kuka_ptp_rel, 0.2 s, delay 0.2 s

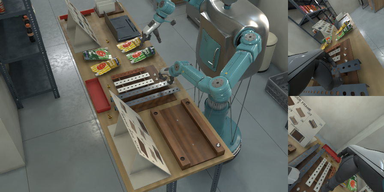R joints 125 31 -101 116 77 -80 87, 465 -85 1169, 0 0 -100, 100 0 0, 72, tips 15 -12 123, 16 105 124, 6 44 74. L joints 77 34 -96 115 51 -44 30, 405 3 933, 3 -7 -100, -46 88 -7, 7, tips 18 -31 106, 18 -63 108, 7 -43 74. Torso joints 354. Base. Camera 997 1253 2178, -24 -67 -70, -93 37 -3

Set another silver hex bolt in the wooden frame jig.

R: PTP_REL {A1 0.03, A2 -0.14, A3 0.02, A4 -0.03, A5 0.03, A6 -0.06, A7 0.08}
L: PTP_REL {A1 -2.68, A2 -8.02, A3 0.03, A4 -6.68, A5 -5.95, A6 -4.12, A7 7.02}
